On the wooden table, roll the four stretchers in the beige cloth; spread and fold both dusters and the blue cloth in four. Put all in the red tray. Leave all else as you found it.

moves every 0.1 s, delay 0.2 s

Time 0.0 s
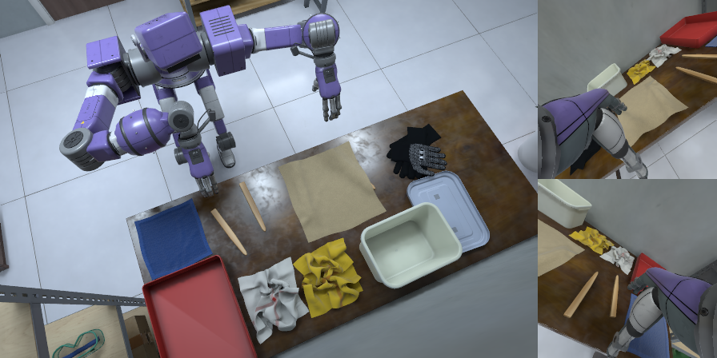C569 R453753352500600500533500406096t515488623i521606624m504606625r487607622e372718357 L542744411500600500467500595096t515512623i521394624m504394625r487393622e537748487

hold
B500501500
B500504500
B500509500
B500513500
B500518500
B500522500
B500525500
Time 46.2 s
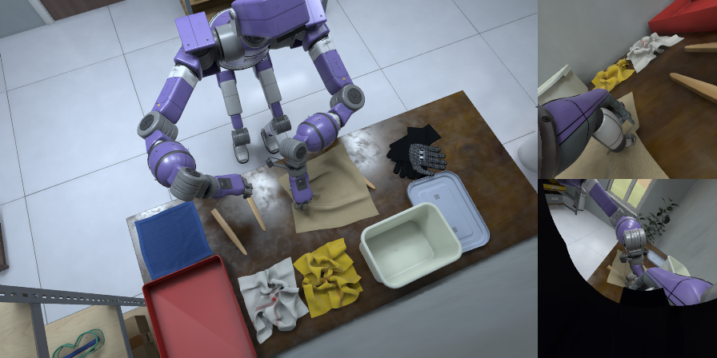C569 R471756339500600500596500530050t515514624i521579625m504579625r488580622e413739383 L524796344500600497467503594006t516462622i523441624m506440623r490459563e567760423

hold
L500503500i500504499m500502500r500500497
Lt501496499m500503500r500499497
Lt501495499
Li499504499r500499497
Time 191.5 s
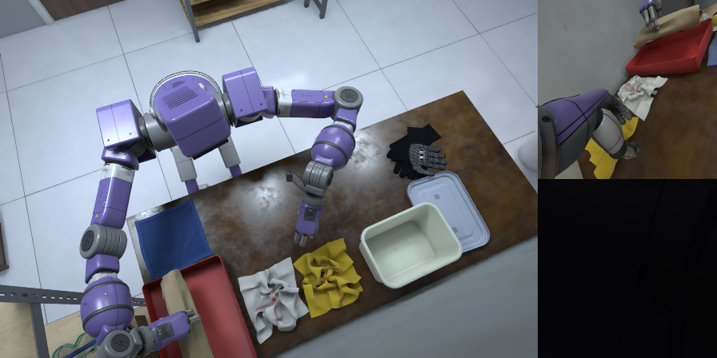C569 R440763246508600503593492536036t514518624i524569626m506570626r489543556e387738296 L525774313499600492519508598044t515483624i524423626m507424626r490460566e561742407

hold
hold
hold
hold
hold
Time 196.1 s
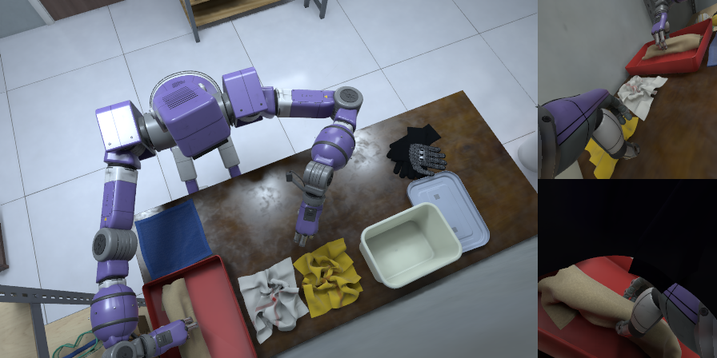C569 R433789240513599505592487536036t514518624i524569626m506570626r489543556e391746296 L525774313499600492519508598044t515483624i524423626m507424626r490460566e561742407

R495504499
R496504499501500500500
R497503499
hold
R500500500m500488496
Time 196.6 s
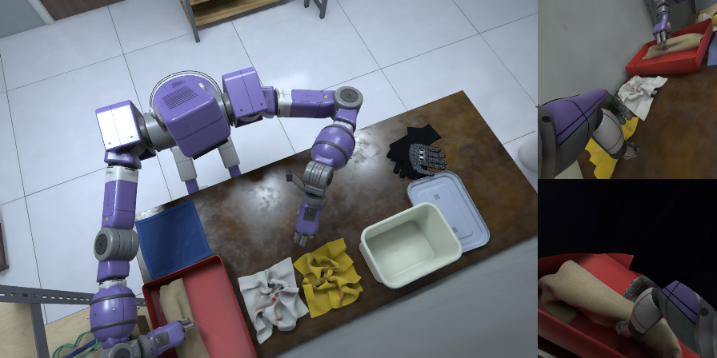C569 R432791240513599506592485536036t514518624i524569626m506570626r489543556e394744296 L525774313499600492519508598044t515483624i524423626m507424626r490460566e561742407

hold
hold
hold
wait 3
R500501500499500501500
R499501499498500503500
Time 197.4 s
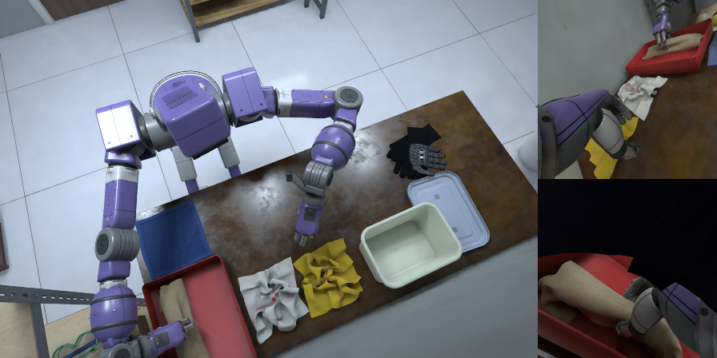C569 R432791240513599506592486536036t514518624i524569626m506570626r489543556e393745296 L525774313499600492519508598044t515483624i524423626m507424626r490460566e561742407

R498501499498500504500
R497501499498500504500
R497502499498500505500
R497502499498500505500
R498502499498500504500
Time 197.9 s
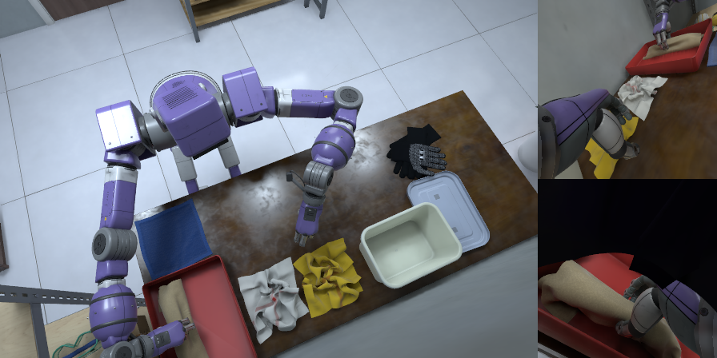C569 R430791240507600503593492537036t514518624i524568626m506570626r489543556e390746296 L525774313499600492519508598044t515483624i524423626m507424626r490460566e561742407

R498503499
hold
hold
hold
hold
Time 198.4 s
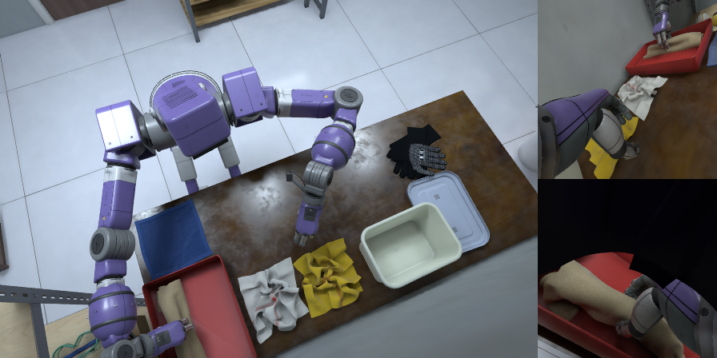C569 R430790239504600501593496537036t514518624i524569626m507570626r489543556e389746296 L525774313499600492519508598044t515483624i524423626m507424626r490460566e561742407

R501503500t503524495i498488497m499489496
R502503501t502516497i499494498m500494498r501499504
R503502501t501502500i499506500m500505500r500500507
R504501501i500504500m500503500r501498509
R505497501500500501500t501496500i500510500m500509500r500498507
R504493501t501492500i500511500m500511500
R502493501t500492500i500508500
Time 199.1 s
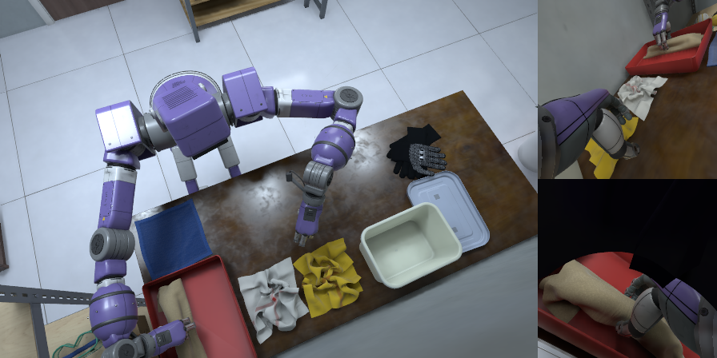C569 R431791240504600501593496537039t515519625i524573626m506573625r490541564e389747296 L525774313499600492519508598044t515483624i524423626m507424626r490460566e561742407

Rt500497500i500503500m500503500
Rm500499500
Ri500499500
hold
hold
R500497500
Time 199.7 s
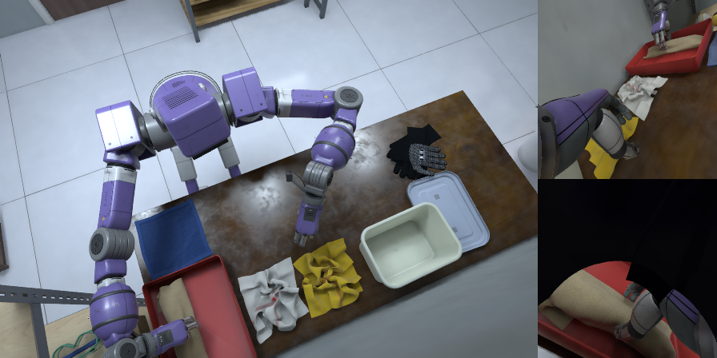C569 R432789240503600501593497537055t515512625i524581626m506582626r490540566e389747296 L525774313499600492519508598044t515483624i524423626m507424626r490460566e561742407

R501493500
R501488500
R501486501
R501485502
R501484502500501500500t500501500m500499500
R502485503500503500500
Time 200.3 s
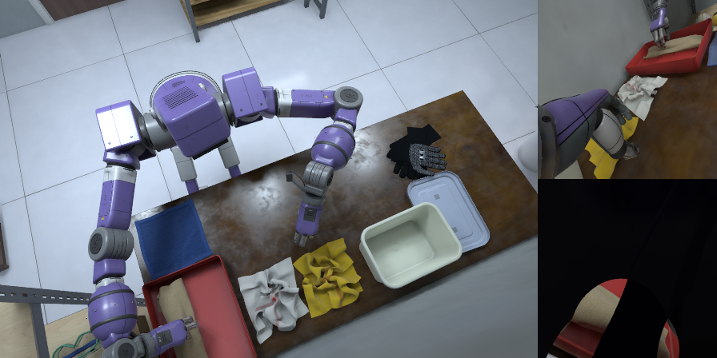C569 R432784240503600501593497537055t515512625i524581626m506582626r490540566e388744296 L525774313499600492519508598044t515483624i524423626m507424626r490460566e561742407

R504485504500506500500
R507486508500510500500i500499500
R509485513500513500500i500500499
R513485518500514499500t500505500i500498500m500497500r500500499
R517485523500513499500t500501500i500499500m500499500r500501500e476508506
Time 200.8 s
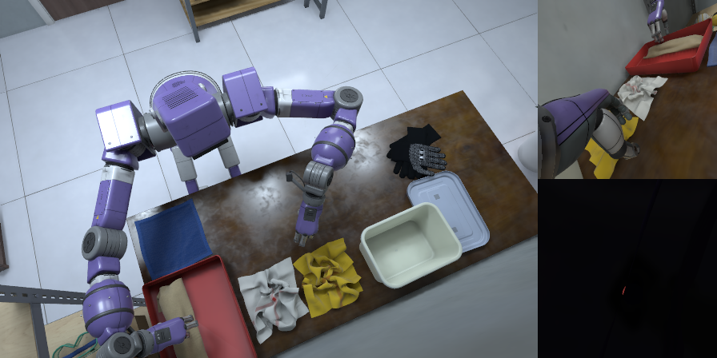C569 R434776243503600500596497527053t515513625i524581626m506581626r490540566e380747297 L525774313499600492519508598044t515483624i524423626m507424626r490460566e561742407

R520486526501513499500t500506499i500497500m500497499r500500499e479505506
R521486528501513499500t500499500i500499500m500500499r500500501
R517489523501510499500m500501500
R513491517501507499500i500501500
R507496509501504500500
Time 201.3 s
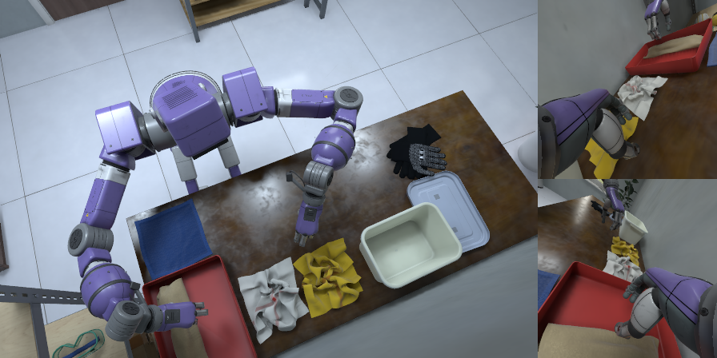C569 R444767257504600499600496502048t515515624i524579625m506579625r490540566e370750300 L525774313499600492519508598044t515483624i524423626m507424626r490460566e561742407

hold
R500500500500500500500r500500499
hold
hold
R500501500
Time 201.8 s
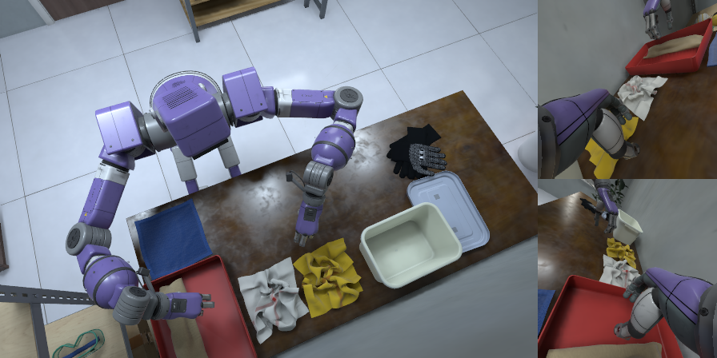C569 R446766259504600500600496498050t515514625i524579625m506580625r490540566e370750300 L525774313499600492519508598044t515483624i524423626m507424626r490460566e561742407

hold
R500501500
hold
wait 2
R510500504500504500500m500499500 L499500495500501500500
R521501508500508500500t500501500m500499500 L498500490501502500500
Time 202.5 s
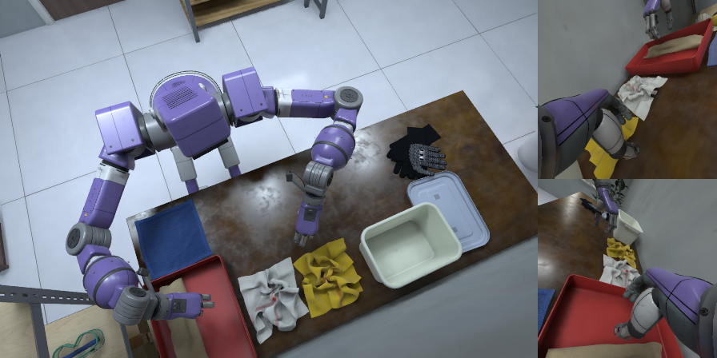C569 R446767259504600500600496498050t515514625i524579625m506580625r490540566e370750300 L525774313499600492519508598044t515483624i524423626m507424626r490460566e561742407

R532503512500511500500t500506500i500497500m500497500 L497501485501503500500
R537504515500514500500t500502500i500498500m500498500 L496503482501503500500i500501500
R538505515500516500500t500506499i500497500m500497499 L495504481501503500500
R536506514500516500500t500500499i500499500m500499500 L495504481501504499500t500499500m500501500
R532508512500516500500t500499500 L495504482501504499500
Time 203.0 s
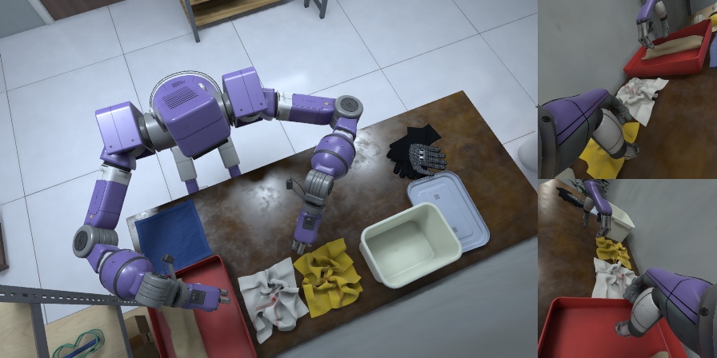C569 R462768265503600499597497477044t515518624i524577625m506577625r490540566e376751298 L523775305498600494524507597044t515483624i524424626m507424626r490460566e560744398

R529509512500516500500t500498500 L494505483501504500500
R524510510500516500500i500499500m500499500 L493506484501503500500
R521511508500516500500i500499500m500499500e515501499 L493507484501503500500i500501500
R517512506500514500500t500505500i500498500m500498500 L493508484501503499500
R513512505500512500500t500501500i500499500m500499500 L492509485501503499500
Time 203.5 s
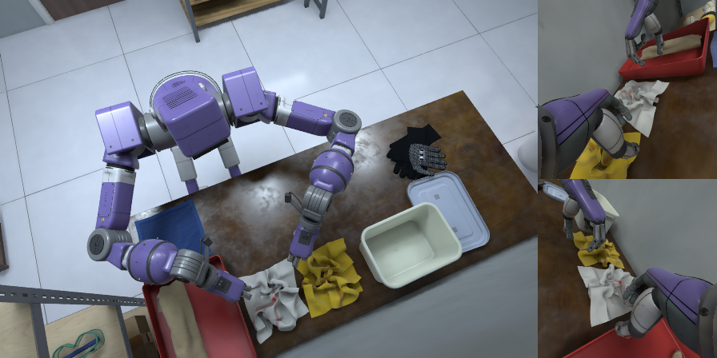C569 R476773271502600499587498450043t515518624i524576625m506576625r490540566e386753297 L520778296498600496530504595043t515482624i524424626m507425626r490460566e558747387

R510516504500508500500 L491512485500503500500
R508519503500504500500 L490516485500502500500
R506521502500503500500 L490519486500502500500
R505521501 L491520489
R503519501500502500500 L495517494500501500500
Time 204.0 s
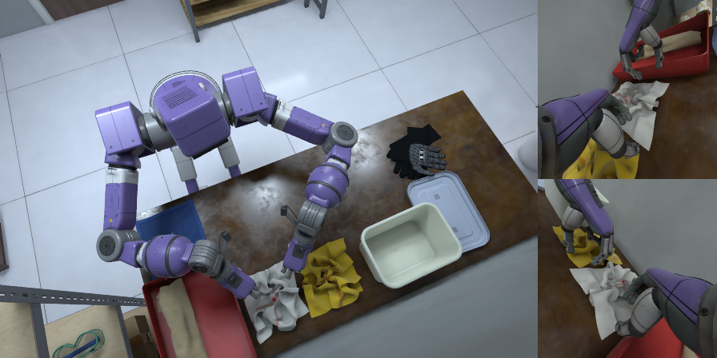C569 R481783272502600499578498438041t515519624i524575625m506575625r490540566e390757298 L515786288499600497535503594042t515482624i524425626m507425626r490460566e555751378

R501518501 L498515497
R500516501 L500512499
R500515500 L500511500
R500514500 L500510500
R500513500 L500509500
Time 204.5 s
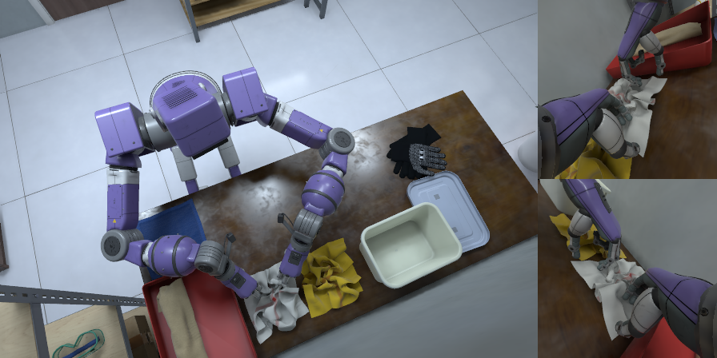C569 R482791273502600499578498437041t515519624i524575625m506575625r490540566e390762300 L514792286499600497535503594042t515482624i524425626m507425626r490460566e554754377

R500509499 L500506500
R500506500 L500504500
R499503500
hold
hold
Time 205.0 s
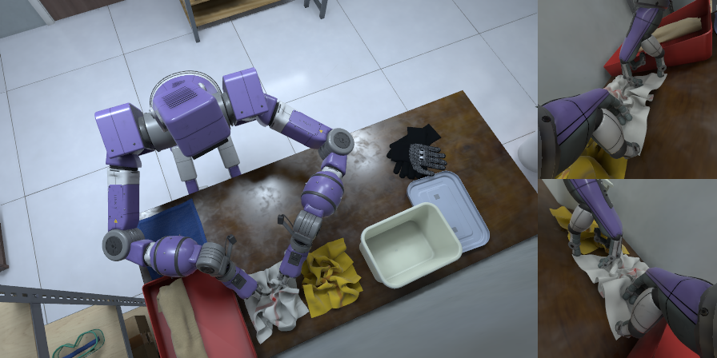C569 R482795273502600499578498437041t515519624i524575625m506575625r490540566e389764301 L514795286499600497535503594042t515482624i524425626m507425626r490460566e553756378

hold
hold
hold
R501499500
R501498500
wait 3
R500501500 L500501500
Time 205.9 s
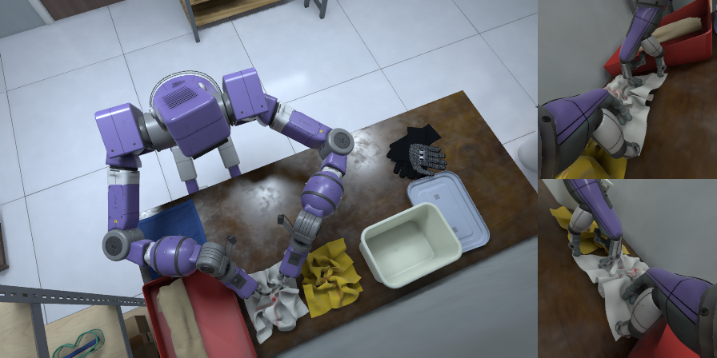C569 R482795273502600498578498437041t515519624i524575625m506575625r490540566e390764300 L514795286499600497535503594042t515482624i524425626m507425626r490460566e553756378

R500503500 L500502500
R500504500 L500503500
R500504500 L500504500
R499504500t500501500i500499500m500499500 L500505500t500498500i500501500m500502500
R499505500t500507499i500496499m500497499r500500499 L500505501t500492499i500504499m500504499r500500499
R498505501t501512498i499494499m500494498r500500497 L501504502t501486498i499507499m500507498r500500497
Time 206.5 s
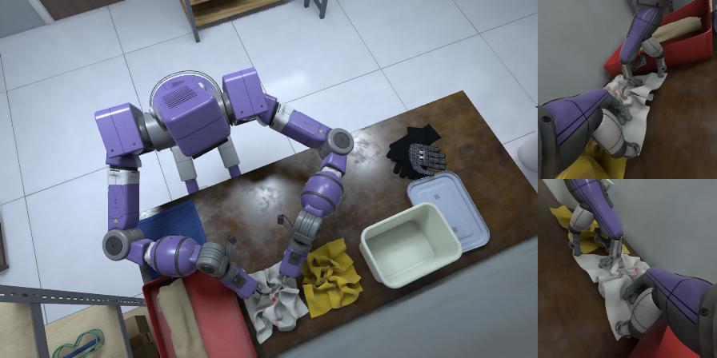C569 R482796273502600498578497437040t515520624i524574625m506574625r490540566e389764301 L514796286499600497535503594041t515482624i524425625m507426626r490460566e553756378

R498504501t501514498i499493499m500494498 L501504503t501485497i499507499m500507498
R498504501m500495499r500500497 L501504502t501488498i499506500m500506499r500500497
R498503501t501507499i500495500m500496500r500500497 L501503502t501492498i500505499m500505499r500500497
R498503502t500505499i500496499m500496500 L502503503t501494499i500505499m500504499
R498504502t500504500i500495500m500496500r500501497 L502503503t500495499i500505499m500504499r500500497
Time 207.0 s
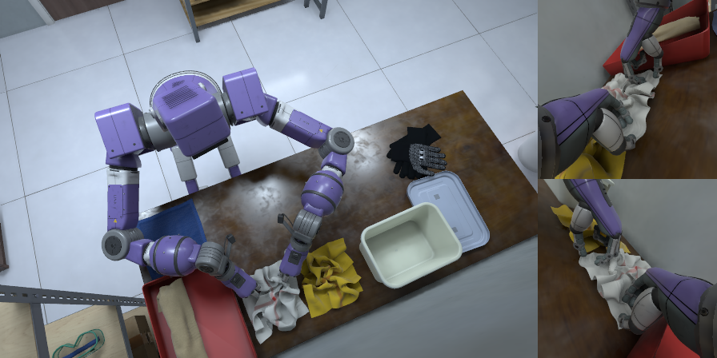C569 R481796273502600498578497437019t516533622i523567624m506567623r490540562e388765301 L514796287499600497535503593017t516466622i523434624m507434624r490460562e554756379

R497504502t500504500i500496500m500496500r500501497 L502503503t500497500m500503500
Rt500503500i500496500m500497500 L502504503t500497500i500503500m499503500r500499497
R497504502t500504499i500496499m500496499r500501498 Lt500497500i500503500m499503500
R497505502t500504499i500496499m500496499r500501498 L502504503t500497500i500504500m500503500r500499498
Ri500496500m500497500 Lm500503500r500499498
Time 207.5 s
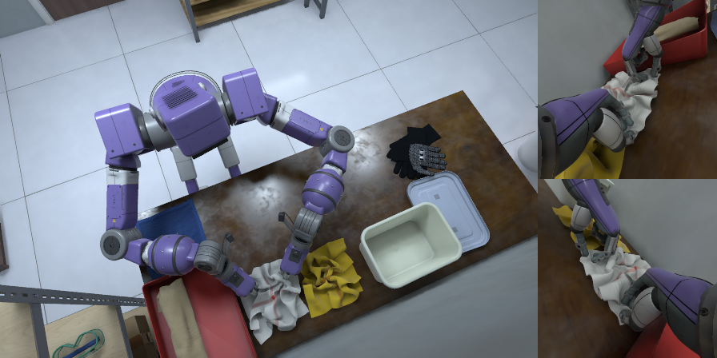C569 R480796274503600498578497437007t516539621i523561624m506561623r490541558e387765301 L515796288499600497535504593006t516460621i523439624m506439623r490459558e554756380

R498504502t500502500r500501499 L501504504t500497500i500504500m500503500
R497504502t500502500m500498500 L501504504i500504500m500503500r500499499
R497505502t500503500i500497500m500497500 L502505504t500497499m500503499
R497505502t500503499 Lt500497499i499503499m500503499
Rt500504499i500496499m500497499 Lt500497499i499503499m500503499
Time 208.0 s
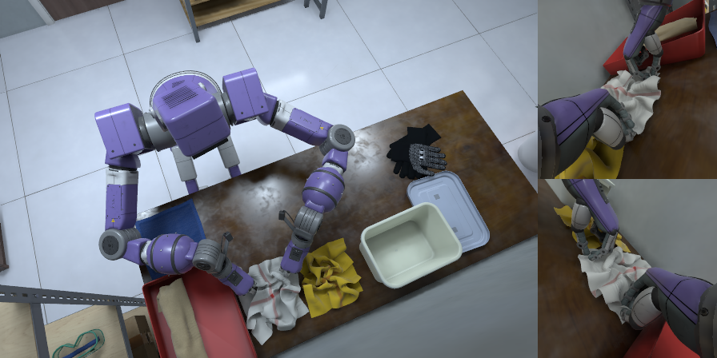C569 R479796275503600498578496437001t516542621i523558624m506557623r490543556e386765301 L515796290499600496535504593000t516456621i523444624m506443623r490457556e555756381

Rt500505499m500496499 L501504501
Ri499496499 Li500502500
Lt500497499
Ri499495499 Lm500503499
Rt500506498 Li500502500
Rm499496499
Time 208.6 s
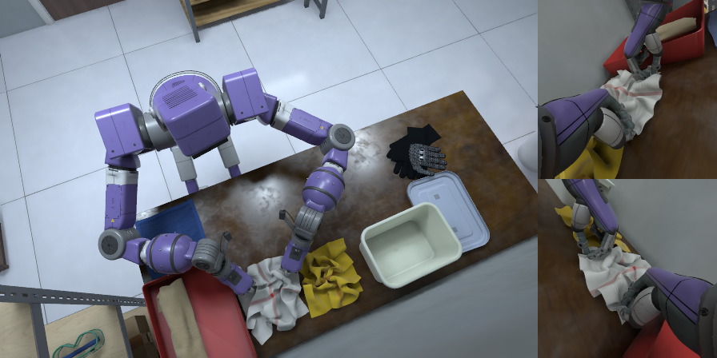C569 R479796275503600498578497437000t516542622i523557624m506557624r490543556e386766301 L515796290499600497535504593000t516456621i523446624m506444623r490457556e555756382

R499504500 L501503501t500496499m500503499
R499502500m499495498 L501501501
R500499501i499495499 L502497501i500502499m500504499
R500495501500500500500 L502493501t500496499
R500491501499499500500 L501490501500501500500
R500489500t501508497i499494498 L500489501t500496499i499503500
R501489500 L501489500
R501489501500500499500 L501490500t499507503i500497501m500498502r500502510
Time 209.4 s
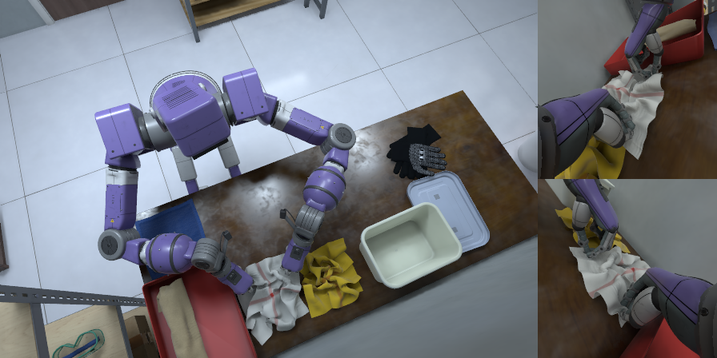C569 R479794276502600498578497438000t516541622i523557625m506556624r490543556e386764301 L516793291499600497536503593000t516455621i523446624m506447623r490457556e555754382

L500494500t499504503i501502501m500501502
L500497500499500500500
R500500500 Lt500498501m500504501r500500503
Lt501497499m500501499
L500500500t501491497i499504498m500504498r500500499
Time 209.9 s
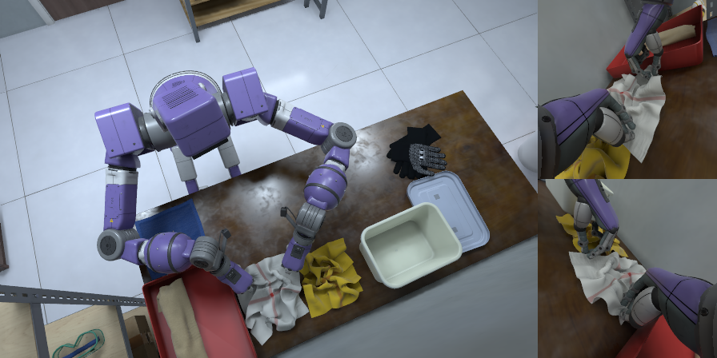C569 R479790276503600497578496438000t516541622i523556625m506556624r490543556e386763300 L516790291499600496536504593000t515459624i524447625m506447625r490459566e556754382

Lt502486495i498507498m499506497r500500497
Lt501490496i499505498m499505498
Lt501493498i499504499m500504499
L499500500500502500500t501498499i499500499m500500499r500500501
L499500500500503500500t500505500i500496500m500496500r500500502
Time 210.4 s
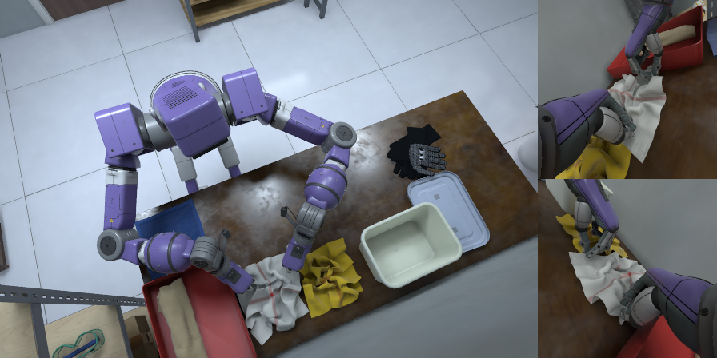C569 R479790276503600497578496438000t516541622i523556625m506556624r490543556e386763300 L516790291499600496536504593000t515456624i524449625m506449625r490459563e556754382

L499500500500505500500t500509500i500492500m500492500r500500503
L499501500500506500500t500506501i500495501m500495501
L498501500500506500500t500509501i500492501m500492501
L498501500500505500500t500505500i500496500m500496500
L499501500500505500500t500508500i500493500m500492500
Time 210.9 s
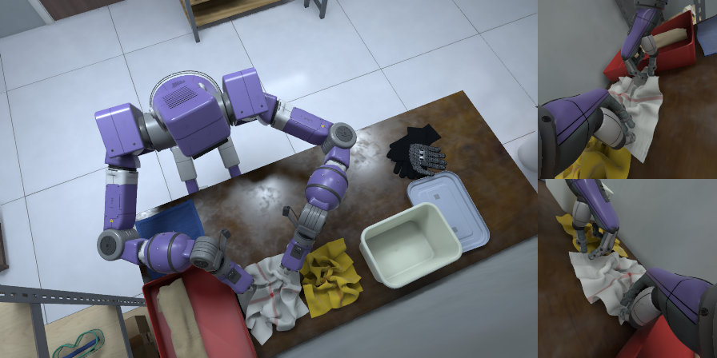C569 R479790276503600497578496438000t516541622i523556625m506556624r490543556e386763300 L515790291499600496544504590008t515465624i524441626m506441625r490460566e555754381

L499502500501506500500t500503500i500498500m500498500
L499502500501506500500t500507500i500494500m500494500
L499502500500506500500t500504500i500497500m500497500
L499502500500506500500t500508500i500492500m500492500
L499503500500506500500t500503500i500497500m500497500
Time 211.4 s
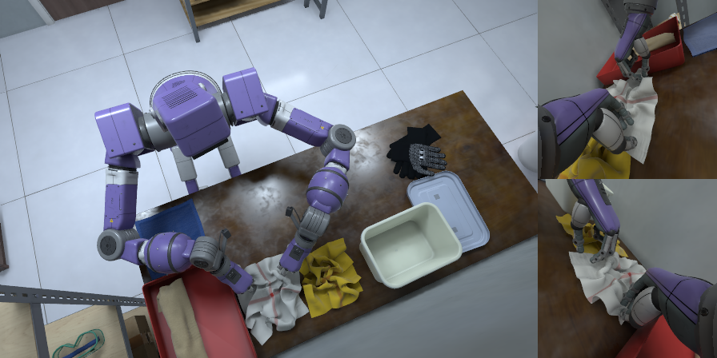C569 R479790276503600497578496438000t516541622i523556625m506556624r490543556e386763300 L515791291498600497553503585026t515474624i524433626m506433625r490459566e555754380

L500503500500506500500t500507500i500493500m500493500
L500503501500505500500t500503500i500497500m500497500
L500503501500505500500t500508500i500492500m500493500
L500504500501504500500m500495500
L500507500
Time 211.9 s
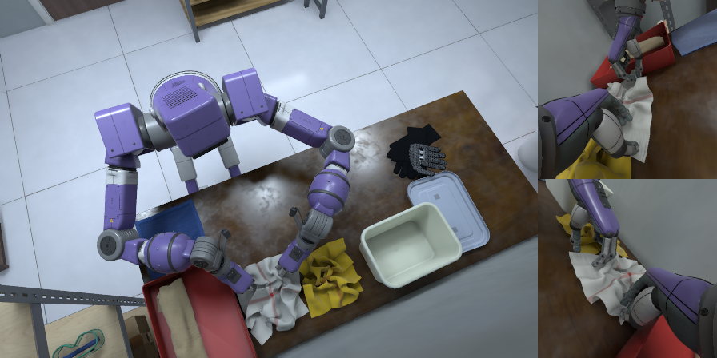C569 R479790276503600497578496438000t516541622i523556625m506556624r490543556e386763300 L514792291498600497562503578044t515483624i524423626m506424625r490459566e554755379

L500507500
L500507500m500499500
L500504500
hold
hold
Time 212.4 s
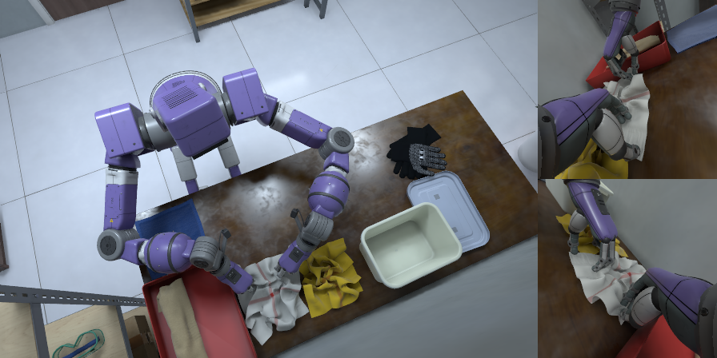C569 R479790276503600497578496438000t516541622i523556625m506556624r490543556e386763300 L514795291498600498563503578050t515486624i524421626m506421625r490459566e554756379

hold
L500502500
L500503500
L500504500
L500504500t500498500i500502500m500502500
L500504499t501495500i500503500r500500499
L499504498t501489499i500505499m500505499r500500497
L498504497t501483498i499507499m500507498
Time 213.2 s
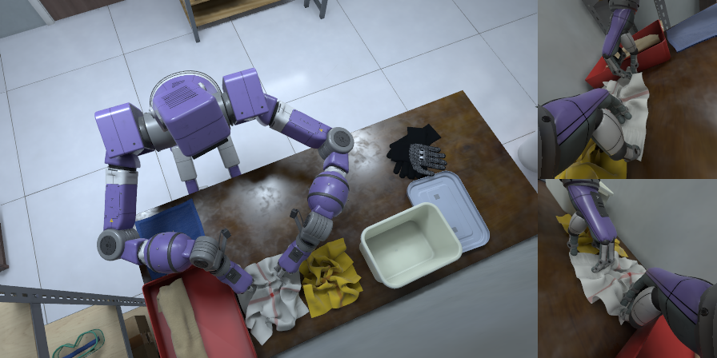C569 R479790276503600497578496438000t516541622i523556625m506556624r490543556e386763300 L514796291498600498563503578049t515486624i524422626m506421625r490459566e554757379

Li499507499m500507499r500500497
L498503498t501488498i500506499m500506499r500500497
L498503498t501492499i500506500m500505500
L497503497t500494499i500505499m500505499r500500497
Lt500495500i500505500m500504500
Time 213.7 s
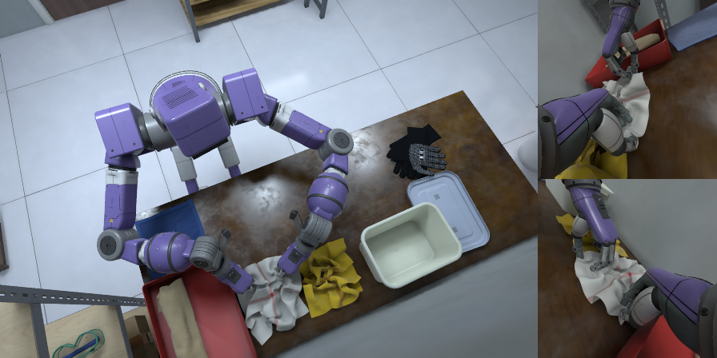C569 R479790276503600497578496438000t516541622i523556625m506556624r490543556e386763300 L514796290498600498563502578023t516469622i523431624m506431624r490459562e553757378

L498503498t500495499i500504499m500504499r500499497
L498503498i500504500m500504500r500499497
L498503498t500496499i500504500m500504500
L498503498r500499498
L498504498t500496500i500503500m500503500
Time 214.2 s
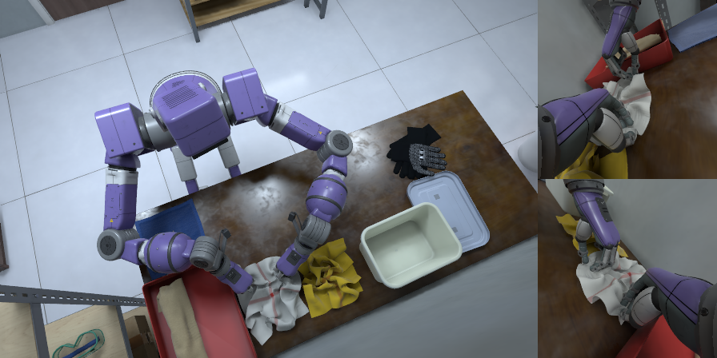C569 R479790276503600497578496438000t516541622i523556625m506556624r490543556e386763300 L512796288498600498563503578009t516462621i523438624m506437623r490458557e552757376

L498504498i500503500m500503500r500499499
L498504498t500496499m500503499
L498504498t501495499i500503500m500503499
L498504498m500503499
L498503498
